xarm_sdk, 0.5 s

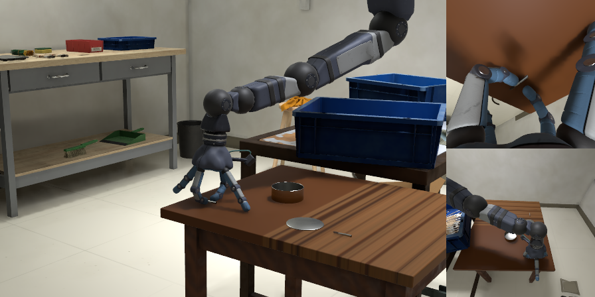R 577 -196 0, 11 -3 -99, 99 -1 11, 17, tips 0 -16 131, 115 0 129, 0 17 132, -111 0 132. Base. Camera 1733 753 484, -77 -60 -22, -62 79 0
arm.set_servo_cartesian([577.4, -196.3, -0.3, 173.5, 1.4, 89.5])
arm.set_gripper_position(95)
arm.move_thumb(0.0, -16.1, 131.1)
arm.move_index(114.6, 0.0, 129.0)
arm.move_middle(0.0, 16.6, 132.4)
arm.move_ring(-111.0, 0.0, 132.3)
base.move(0.0, 0.0, 0.0)

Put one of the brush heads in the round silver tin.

arm.set_servo_cartesian([577.2, -196.0, -3.0, 173.4, 1.4, 89.5])
arm.set_gripper_position(8)
arm.move_thumb(0.0, -10.3, 132.5)
arm.move_index(114.3, 0.0, 128.5)
arm.move_middle(0.0, 7.1, 132.6)
arm.move_ring(-114.4, 0.0, 129.0)
base.move(-0.2, -0.2, 0.0)
